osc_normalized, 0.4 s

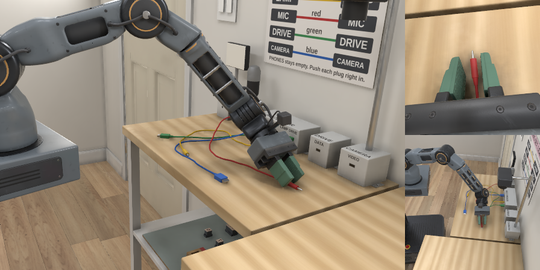R 538 -396 824, -7 -81 -58, -100 8 0, 25. Base. Camera -178 -873 1207, 64 69 -33, 74 -67 3

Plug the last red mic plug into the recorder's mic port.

[0.000, 0.000, 0.000, 0.000, 0.000, 0.000, 1.00, 0.000, 0.000, 0.000]
